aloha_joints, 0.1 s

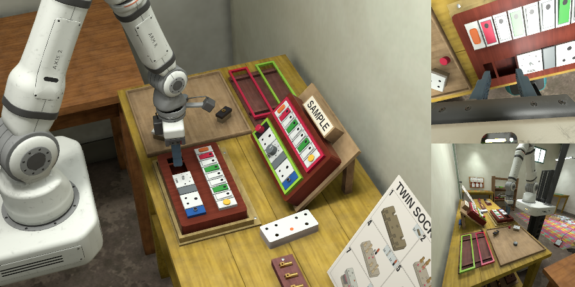R joints -20 25 138 -1 17 31, 385 120 87, 0 -1 -100, -17 -99 1, 44. Torso joints 537. Base. Camera 177 -1162 1225, 18 74 -65, 96 -28 -6
[-0.356, 0.437, 2.410, -0.014, 0.298, 0.537, 0.40, 0.537, 0.000, 0.000, 0.000]

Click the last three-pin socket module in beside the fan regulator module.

[-0.514, 0.469, 2.336, 0.002, 0.333, 0.881, 0.54, 0.537, 0.000, 0.000, 0.000]
